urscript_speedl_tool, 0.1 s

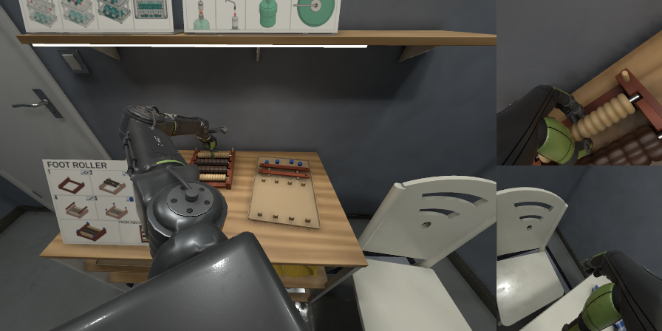R 472 219 -48, 0 100 0, 88 0 47, 96, tips 15 -12 123, 21 106 124, 4 106 125, -13 107 122, -28 104 102. L -185 557 701, 2 98 -17, -1 -17 -99, 25, tips 15 -27 124, 24 -67 125, 7 -67 125, -10 -43 56, -22 -42 51. Base. Head 62 42. Camera 601, 0 67 74, 100 0 0

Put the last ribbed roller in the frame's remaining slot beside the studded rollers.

speedl(in_tool([0.000, 0.000, 0.000, 0.00, 0.00, 0.00]), a=5) # right
rq_move(0) # right
set_thumb([0.000, 0.000, 0.000]) # right
set_index([0.000, 0.000, 0.000]) # right
set_middle([0.000, 0.000, 0.000]) # right
set_ring([0.000, 0.000, 0.000]) # right
set_little([0.000, 0.000, 0.000]) # right
speedl(in_tool([-0.002, -0.002, 0.007, 0.00, 0.00, 0.00]), a=5) # left
rq_move(227) # left
set_thumb([0.000, 0.000, 0.000]) # left
set_index([0.000, 0.000, 0.000]) # left
set_middle([0.000, 0.000, 0.000]) # left
set_ring([0.000, 0.000, 0.000]) # left
set_little([0.000, 0.000, 0.000]) # left
set_base([0.000, 0.000, 0.00])
set_head([0.00, 0.00])
